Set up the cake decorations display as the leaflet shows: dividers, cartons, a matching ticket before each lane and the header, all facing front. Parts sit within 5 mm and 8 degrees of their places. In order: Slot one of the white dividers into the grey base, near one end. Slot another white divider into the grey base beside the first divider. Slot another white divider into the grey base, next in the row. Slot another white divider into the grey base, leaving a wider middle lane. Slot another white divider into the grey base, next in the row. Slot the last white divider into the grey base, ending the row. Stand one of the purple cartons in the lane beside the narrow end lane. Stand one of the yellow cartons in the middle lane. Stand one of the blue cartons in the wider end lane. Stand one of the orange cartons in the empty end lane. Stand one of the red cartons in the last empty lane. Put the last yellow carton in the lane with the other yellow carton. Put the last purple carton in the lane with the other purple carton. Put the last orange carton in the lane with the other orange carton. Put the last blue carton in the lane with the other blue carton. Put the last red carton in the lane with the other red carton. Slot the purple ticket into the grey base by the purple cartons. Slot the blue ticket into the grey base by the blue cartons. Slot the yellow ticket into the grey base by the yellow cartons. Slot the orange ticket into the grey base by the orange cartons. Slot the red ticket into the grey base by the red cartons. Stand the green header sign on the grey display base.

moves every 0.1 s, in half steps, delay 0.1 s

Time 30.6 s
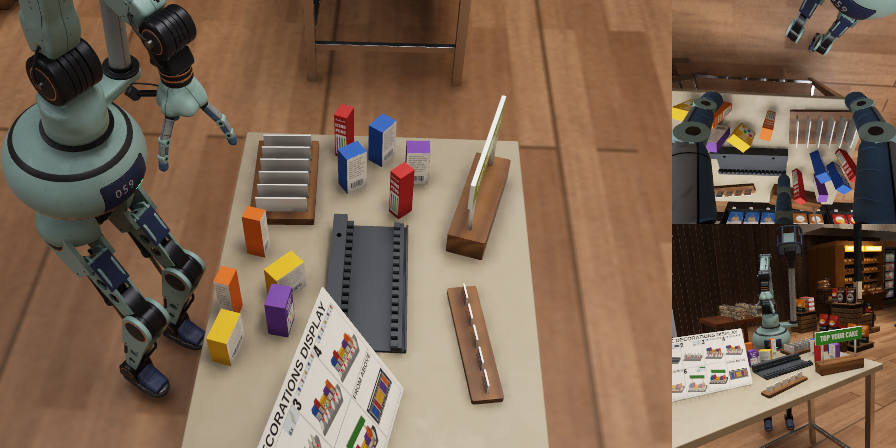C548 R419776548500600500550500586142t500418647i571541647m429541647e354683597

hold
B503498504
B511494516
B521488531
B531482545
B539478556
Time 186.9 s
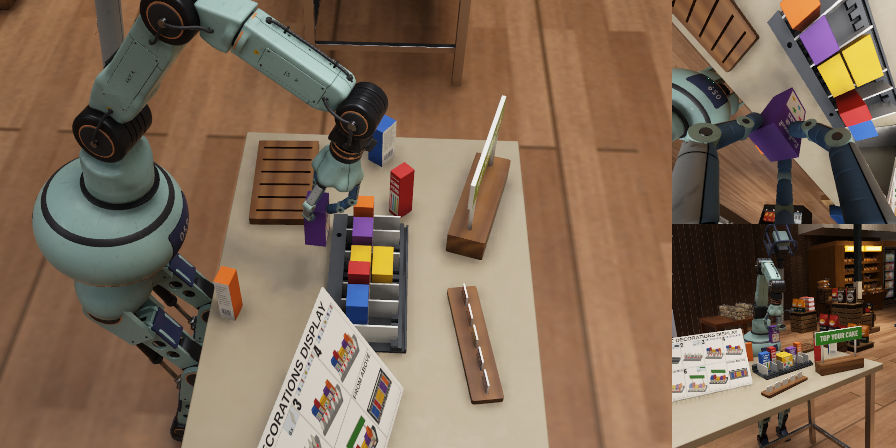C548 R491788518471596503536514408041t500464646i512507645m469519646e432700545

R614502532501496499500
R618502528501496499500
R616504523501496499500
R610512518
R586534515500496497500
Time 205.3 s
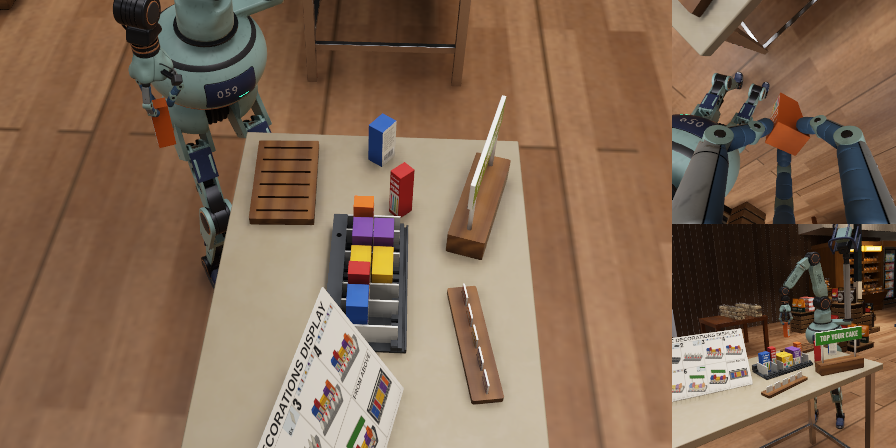C548 R389807611500600499406500467032t500478646i521513646m479512646e409686672

Rt500504499i485496494 B507527486
B507528486
B508530486
Rt500504498 B509530485
B509532484
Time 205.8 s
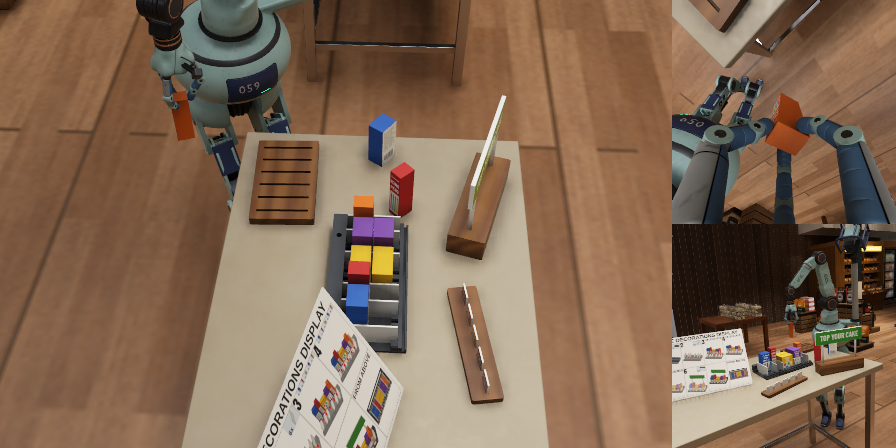C548 R400807617500600499404500472032t500478646i521513646m479512646e423686676

B509533483
B510534483
B510535482
B510535482
B510536482
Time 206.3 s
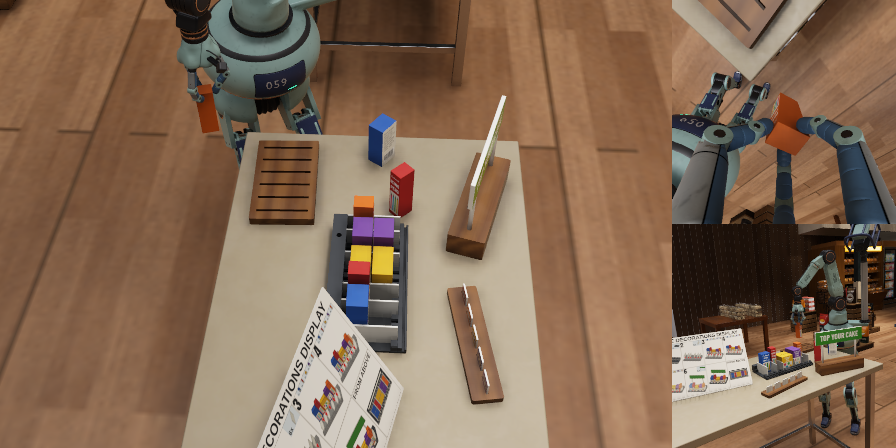C548 R414807623500600500402500479032t500478646i521513646m479512646e440686681

B511537481
Rm516497494 B511538481
B511539480
B511539480
B511539480
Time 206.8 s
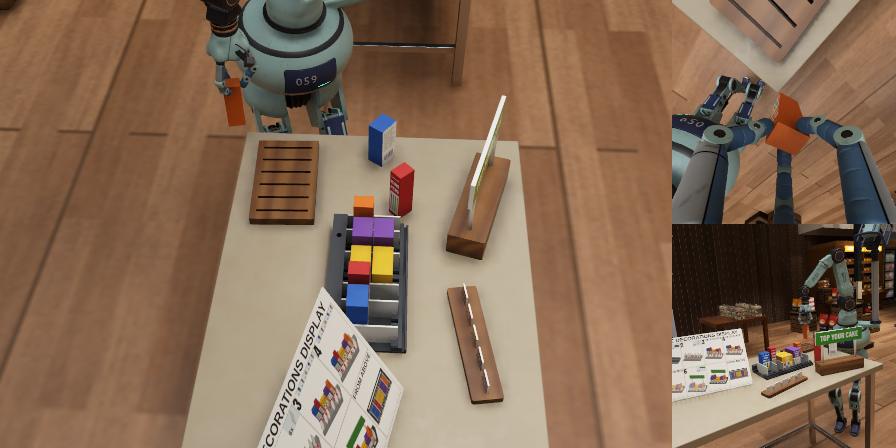C548 R430807629500600500401500486032t500478646i521513646m479513646e460686684

B511540480
B511540480
B511540480
B512540480
B512540480
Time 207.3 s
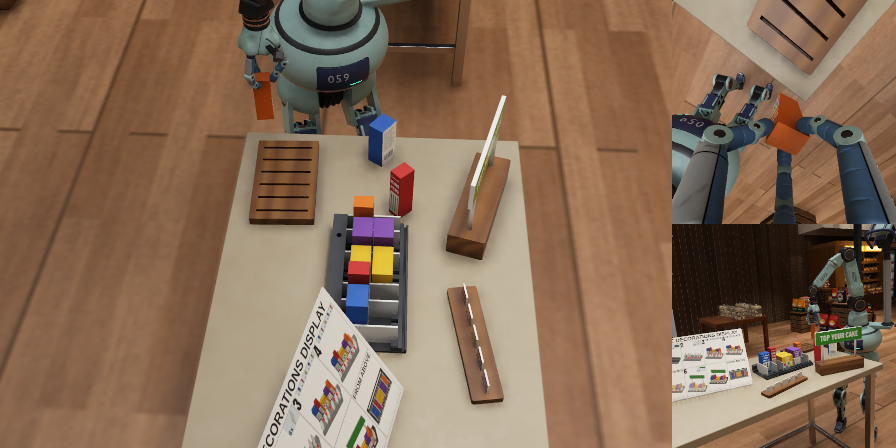C548 R447807634500600499400500494032t500478646i521513646m479513646e481686687

B511540479
B511539479
B511540480
B511540480
B511540480
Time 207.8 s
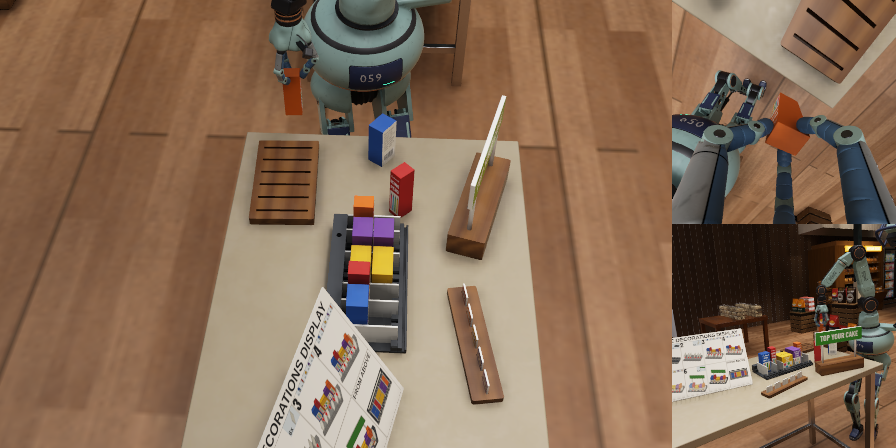C548 R466807638500600500400500502032t500478646i521513646m479513646e507686688

B511539481
B511538481
B511538481
B511537481
B510536481
